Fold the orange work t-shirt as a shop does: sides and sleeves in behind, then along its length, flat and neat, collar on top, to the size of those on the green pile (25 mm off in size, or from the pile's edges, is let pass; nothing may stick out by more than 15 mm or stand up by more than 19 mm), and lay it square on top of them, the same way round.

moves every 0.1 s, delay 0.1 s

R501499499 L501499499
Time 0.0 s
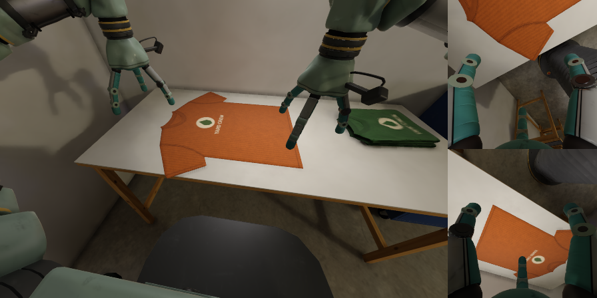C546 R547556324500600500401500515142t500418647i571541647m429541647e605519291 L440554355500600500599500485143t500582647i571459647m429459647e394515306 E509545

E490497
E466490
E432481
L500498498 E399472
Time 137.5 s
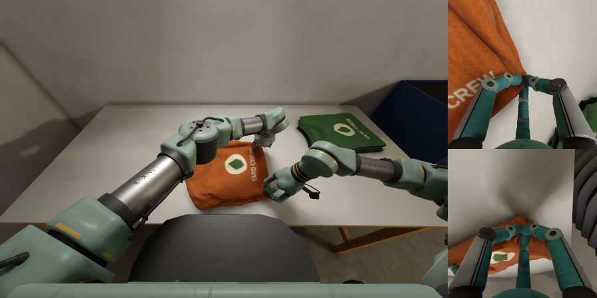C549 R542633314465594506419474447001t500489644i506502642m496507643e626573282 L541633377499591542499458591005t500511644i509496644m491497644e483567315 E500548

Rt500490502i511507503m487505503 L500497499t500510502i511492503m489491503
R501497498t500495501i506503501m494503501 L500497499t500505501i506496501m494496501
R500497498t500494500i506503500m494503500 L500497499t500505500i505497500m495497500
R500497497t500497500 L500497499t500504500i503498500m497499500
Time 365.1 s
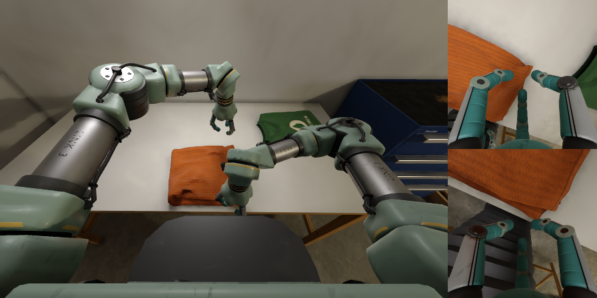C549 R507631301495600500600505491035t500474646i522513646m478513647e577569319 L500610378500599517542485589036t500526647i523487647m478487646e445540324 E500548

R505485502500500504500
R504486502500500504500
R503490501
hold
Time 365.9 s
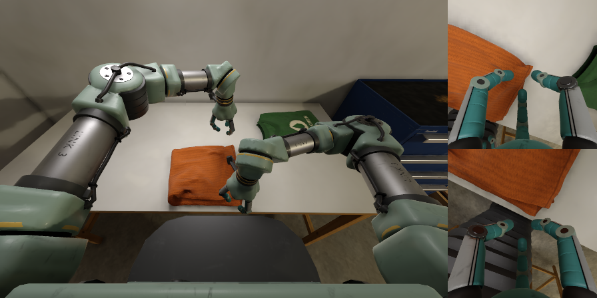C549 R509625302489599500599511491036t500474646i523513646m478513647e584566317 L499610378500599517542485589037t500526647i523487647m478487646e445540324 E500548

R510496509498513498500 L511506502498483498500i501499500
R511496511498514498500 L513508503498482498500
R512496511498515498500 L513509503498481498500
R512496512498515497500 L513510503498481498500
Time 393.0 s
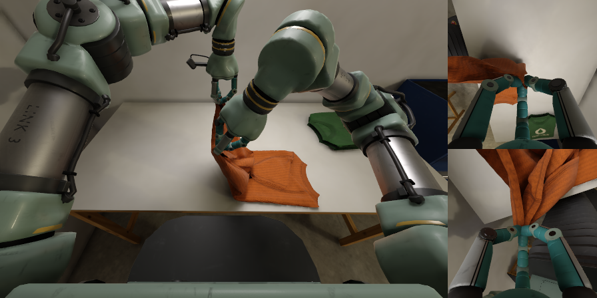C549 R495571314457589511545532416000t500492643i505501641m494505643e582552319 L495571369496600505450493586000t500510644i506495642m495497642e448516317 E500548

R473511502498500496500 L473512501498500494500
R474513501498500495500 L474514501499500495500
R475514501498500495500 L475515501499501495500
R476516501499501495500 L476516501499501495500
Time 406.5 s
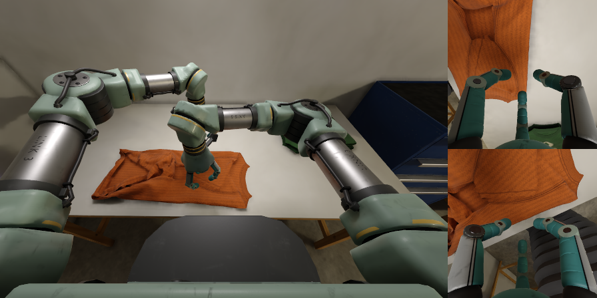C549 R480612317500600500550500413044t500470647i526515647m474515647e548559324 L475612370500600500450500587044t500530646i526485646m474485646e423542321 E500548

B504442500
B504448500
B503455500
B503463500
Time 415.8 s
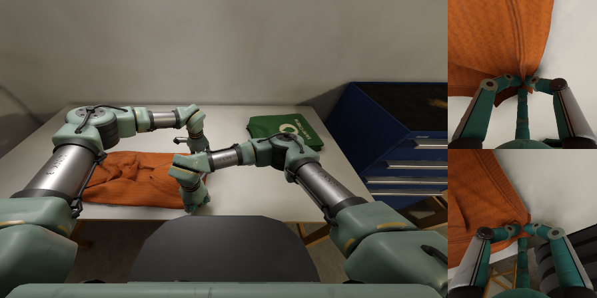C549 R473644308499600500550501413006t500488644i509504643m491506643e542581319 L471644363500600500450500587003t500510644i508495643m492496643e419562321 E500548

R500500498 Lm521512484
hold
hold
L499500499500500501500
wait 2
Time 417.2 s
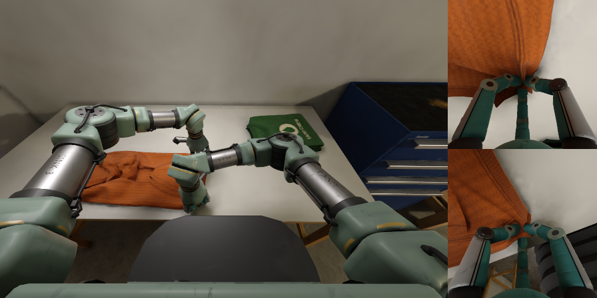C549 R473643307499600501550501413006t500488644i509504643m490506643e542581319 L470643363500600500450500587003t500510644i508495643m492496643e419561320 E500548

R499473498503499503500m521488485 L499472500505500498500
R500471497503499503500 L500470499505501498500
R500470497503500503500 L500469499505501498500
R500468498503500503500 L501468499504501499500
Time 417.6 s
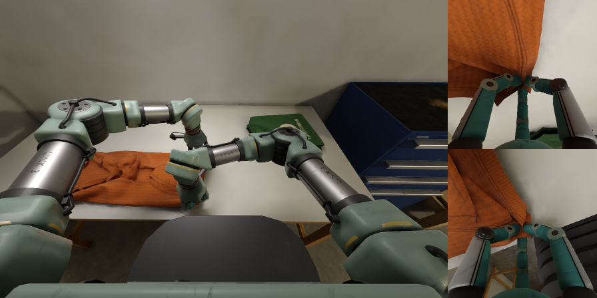C549 R472635307496600504551506414006t500488644i508504642m490505643e543577320 L470635363502600506450496587003t500510644i508496643m492496643e415557319 E500548

R500467498503499503500 L500467500504500499500
R501465498503499503500 L500465500504500499500
R501464498503499503500 L500464500505500499500
R501463498503500503500t500518490 L501463499505500499500
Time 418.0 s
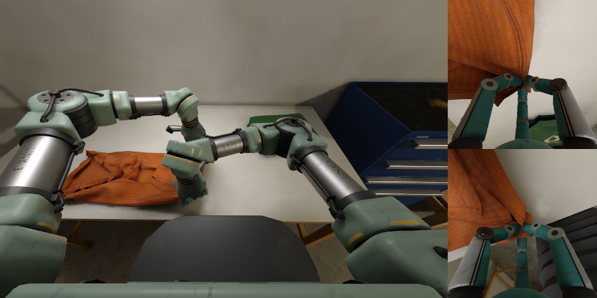C549 R472624307493599508551510414006t500487644i508504642m490505643e543571322 L470624364504599511451492587003t500510644i508496643m492496643e412550318 E500548

R501462499503500503500 L501461500505500499500
R502461499503500503500 L501460500505501498500
R502460500503499503500m522488485 L501460500505501498500t500483490
R501459500503499503500e503479502 L501459500504501498500
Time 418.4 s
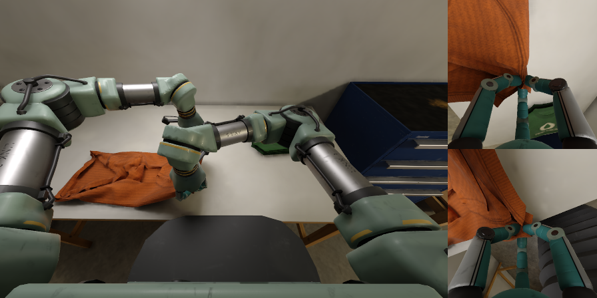C549 R472612307489599511550515415006t500488644i508504642m490505643e543563323 L470612364505599516451488586003t500510644i508496643m492496643e409543317 E500548

R501459500503499503500e504478502 L501459500504500499500
R502458500503499503500 L502457500504500499500
R502458500503500503500 L502458500505500499500m522512484
R502457500503500503500 L502457500505501499500
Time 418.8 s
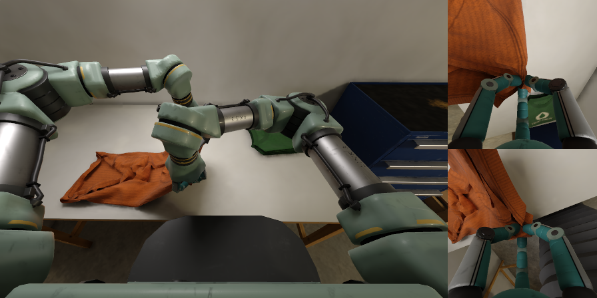C549 R472599307486598514551520416006t500487644i508503642m490505643e544555324 L470599364507598521451485586003t500510644i508495643m492496643e407536315 E500548

R502456500503500503500 L502456500505501499500i478512484
R502456500503499503500 L501456500505501499500
R502456501503499503500 L502456500504500498500
R502456501503499503500 L502456500504500498500
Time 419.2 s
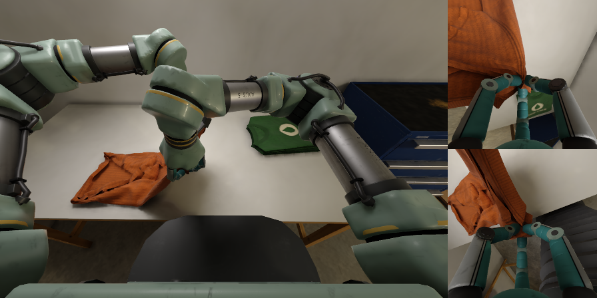C549 R472585308482597518550524417005t500487644i508503642m490505643e545545324 L470585365509596526451481585003t500510644i508496643m492496643e406529312 E500548

R502456501503499503500 L502456501505500498500
R502457500503500503500 L502456501505500499500
R502457500503500503500e505477496 L502456500505501499500
R502457500503500504500t500519489 L503456500505501499500
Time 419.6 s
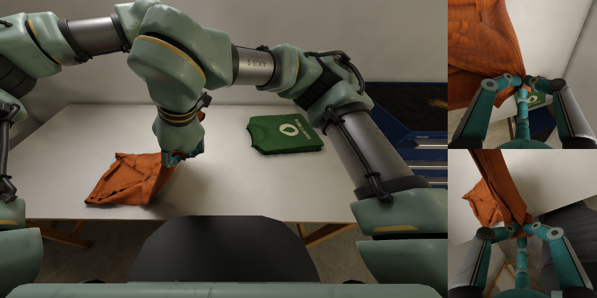C549 R472571309479596521550529418005t500487644i508503642m490505643e546534322 L470571366511594531451478584003t500510644i508496643m493496643e405522310 E500548

R503457500503499504500 L504456500505501499500
R503457500503499503500 L504458500505500499500
R504458500503499503500 L505458500504500499500
R505458500503499503500 L505459500505500498500
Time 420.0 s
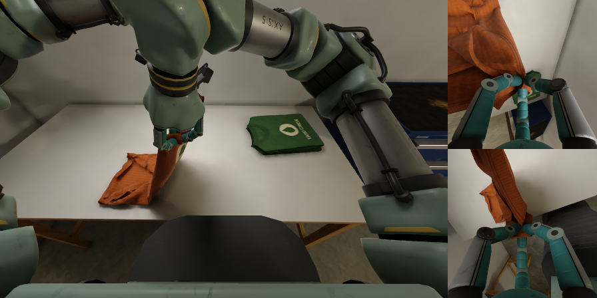C549 R473557310475594524549533420005t500488645i508503642m490505643e548526320 L471557366512593536451474583003t500510644i508496643m493496643e406515307 E500548

R505459500503500503500 L506459500505500498500
R506460500503500503500 L506460500505500499500
R506461500503500503500 L507461500505501499500
R506462500503499503500 L507462500505501499500
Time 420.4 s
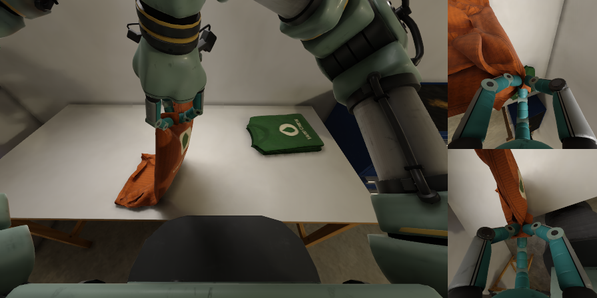C549 R474544310472592527549537421005t500488645i508503642m490505643e550517317 L473544367514590541451471582003t500510644i508496643m493496643e408509305 E500548

R506463500503499504500 L507463500505501498500
R506464500503499503500 L507464500505500498500
R506465500503500504500e508485492 L507466500505500499500
R506467500504500503500e507486492 L507467500505500499500
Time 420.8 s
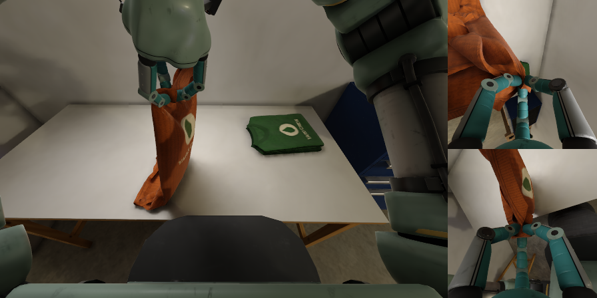C549 R475532311469590529548542423005t500488645i508503642m490505643e553510314 L475532368516588545451467581003t500510644i508496643m493496643e411503303 E500548

R506468499503500503500 L506468500504500499500
R506470499 L506470500503500499500
R506471499 L506471500
R505473500501500501500 L506473500
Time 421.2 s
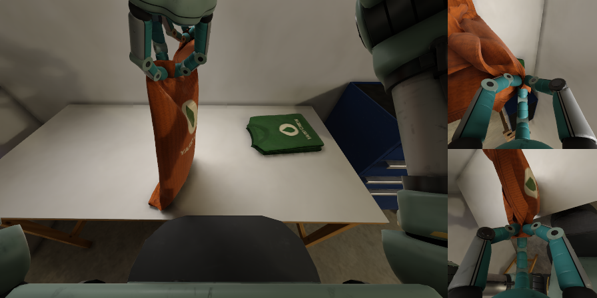C549 R477522311466589532547545424005t500488645i508503642m490505643e555504311 L477522368517586549451465579003t500510644i508496643m493496643e414499301 E500548

R505475500 L506475500
R504483500 L504483499
R503490499 L503490499
hold
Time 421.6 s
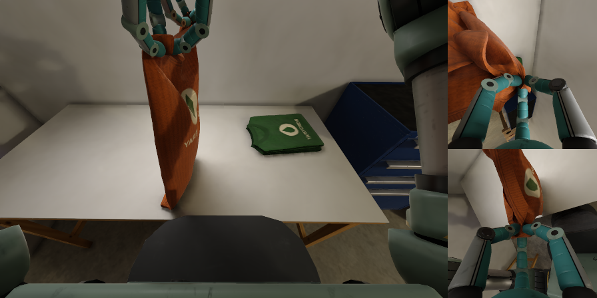C549 R478515312466588532546546424005t500488645i508503642m490505643e556499307 L478515369517585549451464579003t500510644i508496643m493496643e418495299 E500548

hold
hold
hold
hold
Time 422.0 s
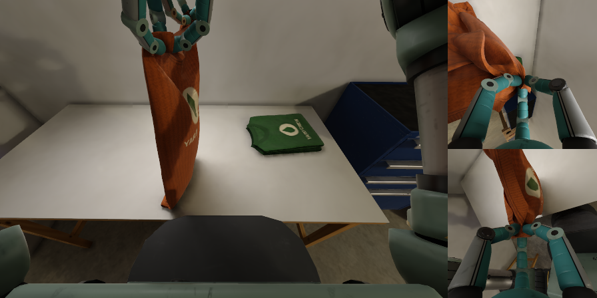C549 R478515312466588532546546424005t500488645i508503642m490505643e556498307 L478515369517585549451464579003t500510644i508496643m493496643e419494299 E500548

hold
R501499497
hold
hold
hold
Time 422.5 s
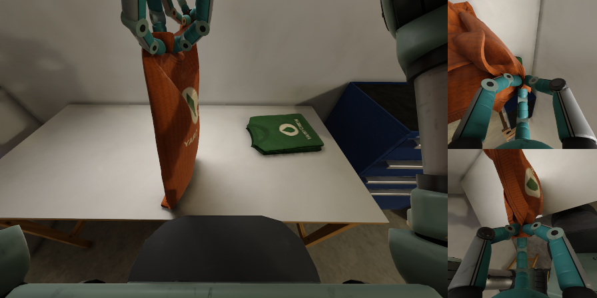C549 R478515312466588533546546424005t500488645i508503642m490505643e556498307 L478515369517585549451464579003t500510644i508496643m493496643e419494299 E500548

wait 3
R501498498
R501494498e500498502 L501495499e501496501
R501488498e500492502 L501489499e501490501
R500480498e500484502 L501480499e501482501
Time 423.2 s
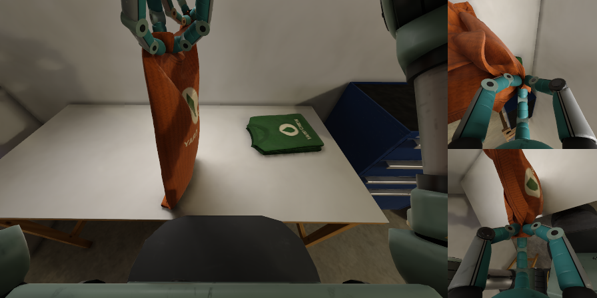C549 R478515312466588532546546424005t500488645i508503642m490505643e556499307 L478515369517586549451464579003t500510644i508496643m493496643e419495299 E500548

R501473498e500476501 L501473498e502476501
R501466498e500471499 L501466498e504472501
R501465498e500469499 L500465498e504471501
R501466498e500470499 L501466499e504471501
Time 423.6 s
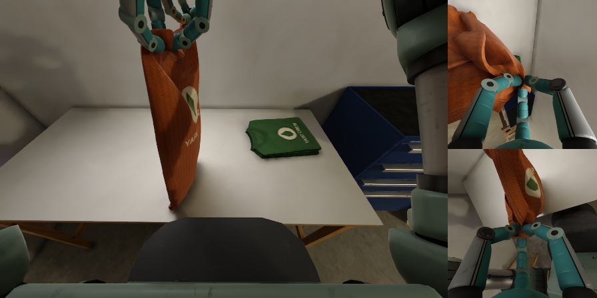C549 R478514312466588533546546424005t500488645i508503642m490505643e556499306 L478514368517585549450464579003t500510644i508496643m493496643e419495299 E500548

R501469498e500472500 L501468499e503472502
R501470498e501473501 L501470499e502473502
R501471498e501474502 L501471499e501474502
R501472498e501474502 L501472498e501474502
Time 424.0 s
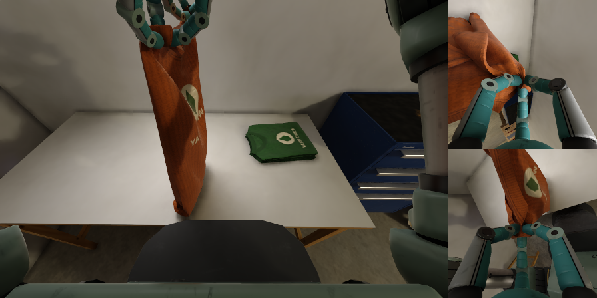C549 R478513311466588532546546424005t500488645i508503642m490505643e556498306 L478513369517585549451464579003t500510644i508496643m493496643e420494298 E500548

R501471498e501474502 L501471498e501474502
R501471498e501474502 L500471498e501474502
R501471499e500474502 L500471499e501474502
R501472499e500475502 L501472499e501474502
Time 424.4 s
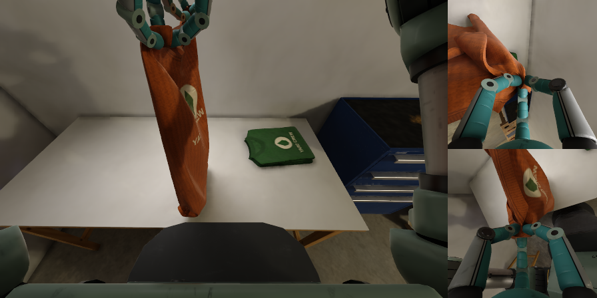C549 R478513311466588532546546424005t500488645i508503642m490505643e556498306 L478513368517585549451464579003t500510644i508496643m493496643e420494298 E500548

R500474498e501476503 L501474499e500475503
R501479498e501479505 L501479498e498478504
R501486498 L501486498e498486504
hold
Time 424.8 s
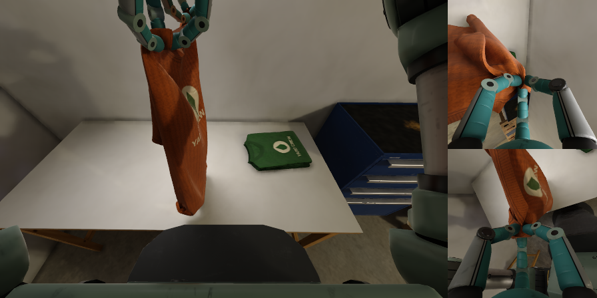C549 R478514311466588532546546424005t500488645i508503642m490505643e556499306 L478514368517585549451464579003t500510644i508496643m493496643e419494298 E500548

hold
hold
hold
hold
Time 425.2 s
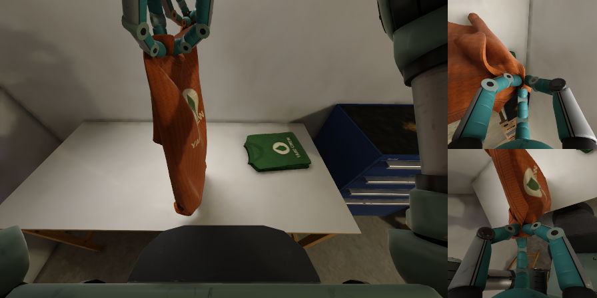C549 R478515312466588532546546424005t500488645i508503642m490505643e556499307 L478515368517585549450464579003t500510644i508496643m493496643e418494299 E500548

hold
hold
hold
hold
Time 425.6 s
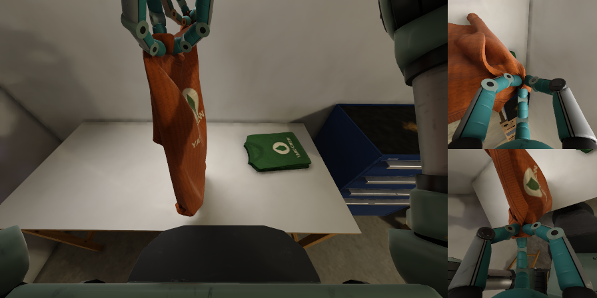C549 R478515311466588533546546424005t500488645i508503642m490505643e556499307 L478515368517585549451464579003t500510644i508496643m493496643e419494299 E500548

hold
hold
hold
hold
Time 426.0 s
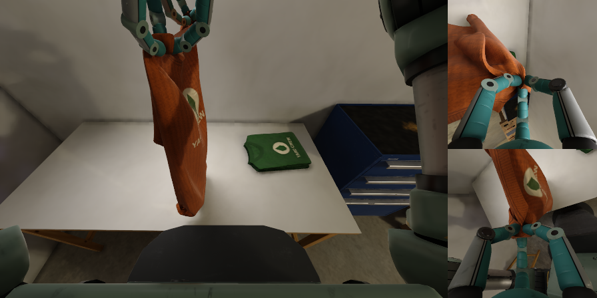C549 R478515312466588532546546424005t500488645i508503642m490505643e556499307 L478515368517585549451464579003t500510644i508496643m493496643e419494299 E500548

hold
hold
hold
hold
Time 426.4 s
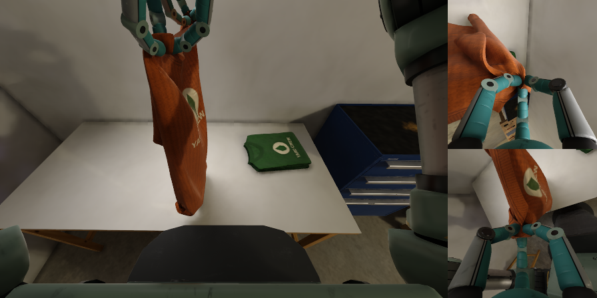C549 R478515311466588533546546424005t500488645i508503642m490505643e556499307 L478515368517585549451464579003t500510644i508496643m493496643e419494299 E500548

hold
hold
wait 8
B500503500
B500509500
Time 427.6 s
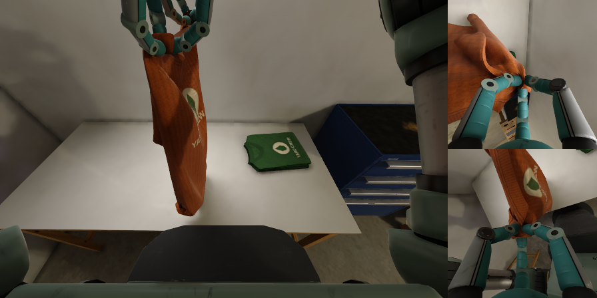C549 R478515311466588532546546424005t500488645i508503642m490505643e556499307 L478515368517585549451464579003t500510644i508496643m493496643e419494299 E500548

B500516500
B500522500
B500528500
B500533500
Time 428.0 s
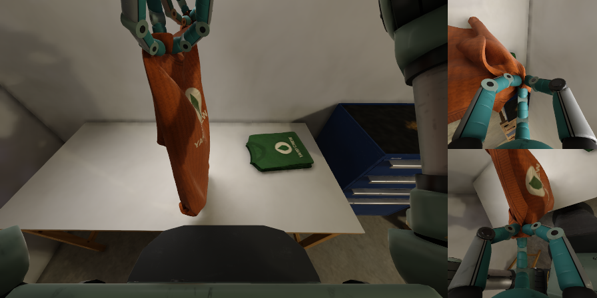C549 R478515311465588532546546424005t500488645i508503642m490505643e554499307 L478515368517586549451464579003t500510644i508496643m493496643e417494299 E500548

B500539500
B500544501
B500549500
B500552500
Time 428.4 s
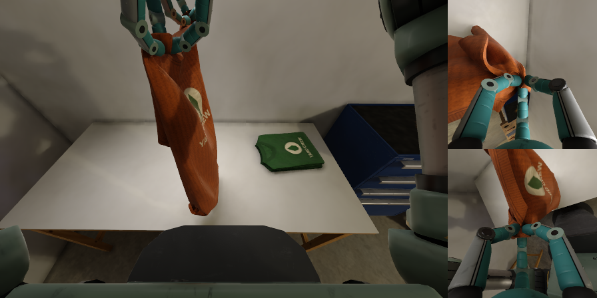C549 R478515311465588533546546424005t500488645i508503642m490505643e555499307 L478515368517585549451464579003t500510644i508496643m493496643e418494299 E500548

B500556500
B500560501
B500563501
B500564500
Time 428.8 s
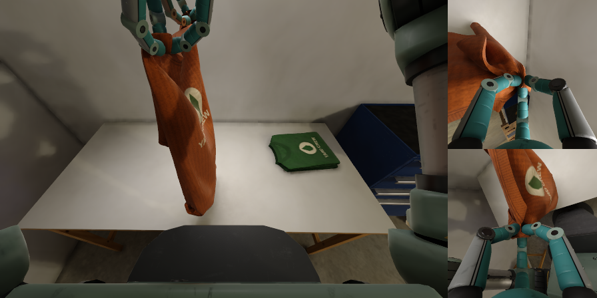C549 R478515311465588532546546424005t500488645i508503642m490505643e555499307 L478515368517585549451464579003t500510644i508496643m493496643e418494299 E500548

B500565500
B500566500
B500567500
B500566500
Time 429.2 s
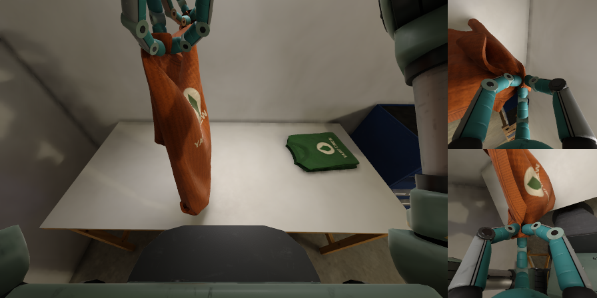C549 R478515311466588532546546424005t500488645i508503642m490505643e556499307 L478515368517585549450464579003t500510644i508496643m493496643e419494299 E500548

B500565501
B500563501
B500561500
R502498498 B500558500
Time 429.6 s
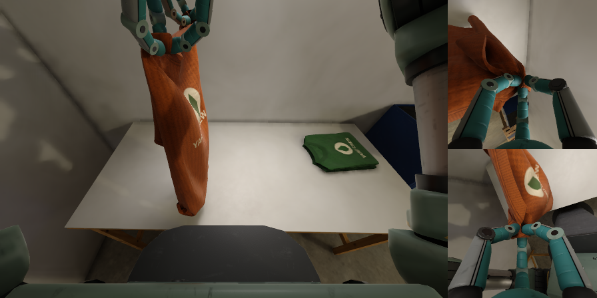C549 R478515312466588533546546424005t500488645i508503642m490505643e557499307 L478515368517585549450464579003t500510644i508496643m493496643e419494299 E500548

B500554500
B500550500
B500545500
B500541501
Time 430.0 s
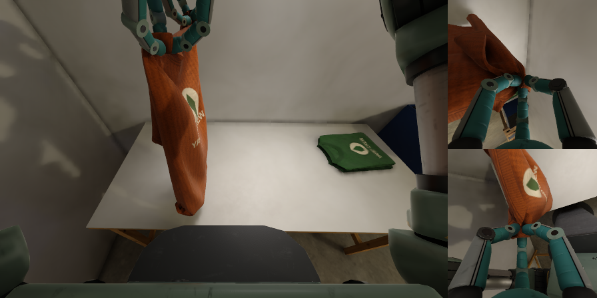C549 R478515311466588533546546424005t500488645i508503642m490505643e557499307 L478515368517585549450465579003t500510644i508496643m493496643e420494299 E500548

B500535501
B500530500
B500524500
B500518500
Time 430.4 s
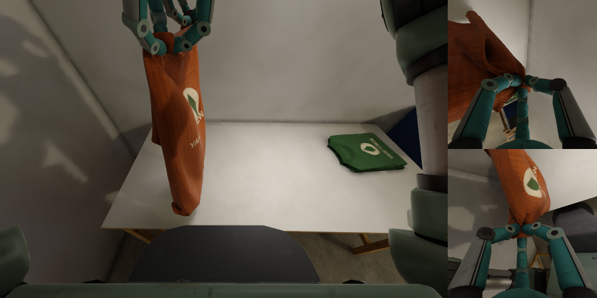C549 R479515311466588533546546424005t500488645i508503642m490505643e558499307 L479515368517585549450464579003t500510644i508496643m493496643e420494299 E500548

B500511500
hold
hold
hold
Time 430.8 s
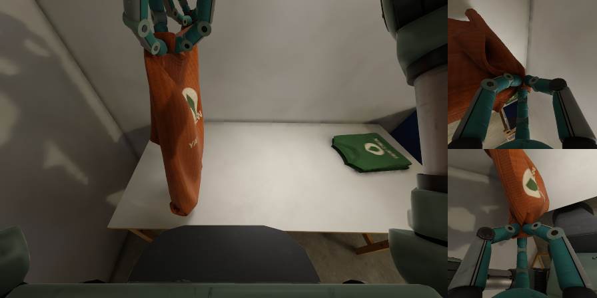C549 R479515311466588533546546424005t500488645i508503642m490505643e558499307 L479515368517585549450464579003t500510644i508496643m493496643e421494299 E500548

hold
hold
hold
hold
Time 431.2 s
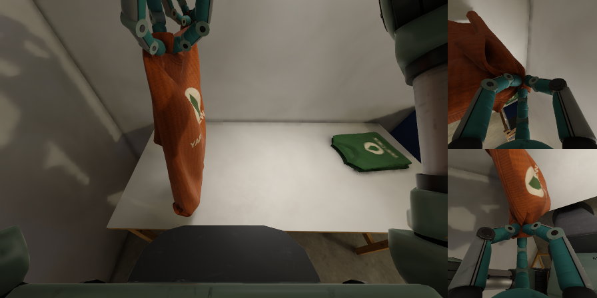C549 R478515312465588532546546424005t500488645i508503642m490505643e555499307 L478515368517585549451464579003t500510644i508496643m493496643e418494299 E500548

hold
hold
hold
R498499498 L498499498500500501500
